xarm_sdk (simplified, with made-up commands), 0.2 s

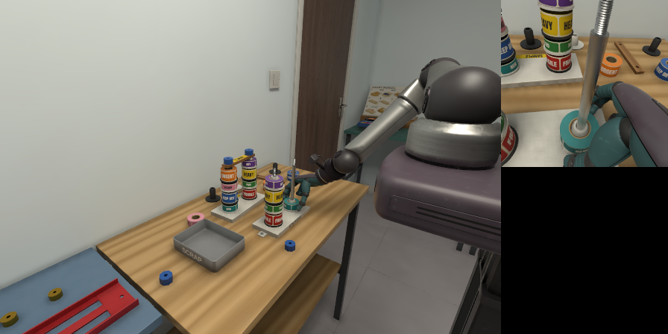R 460 -135 839, 22 44 -87, 90 -44 0, 69, tips 15 5 124, 24 88 125, 6 88 125, -10 40 63, -22 39 57. Base. Camera 61 599 1283, 59 -73 -35, -78 -63 0
arm.set_servo_cartesian([459.7, -135.4, 839.4, 179.8, -29.2, 63.7])
arm.set_gripper_position(608)
arm.move_thumb(15.2, 4.5, 124.4)
arm.move_index(23.9, 88.1, 125.3)
arm.move_middle(6.2, 88.2, 125.2)
arm.move_ring(-10.2, 40.4, 62.9)
arm.move_little(-21.5, 39.5, 56.7)
base.move(0.0, 0.0, 0.0)

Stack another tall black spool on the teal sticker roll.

arm.set_servo_cartesian([454.7, -151.5, 848.8, 179.4, -29.5, 62.4])
arm.set_gripper_position(600)
arm.move_thumb(15.2, 5.7, 124.5)
arm.move_index(23.8, 87.9, 125.2)
arm.move_middle(6.1, 88.9, 125.2)
arm.move_ring(-10.2, 40.4, 64.9)
arm.move_little(-21.9, 40.1, 57.9)
base.move(0.0, -0.1, 0.0)
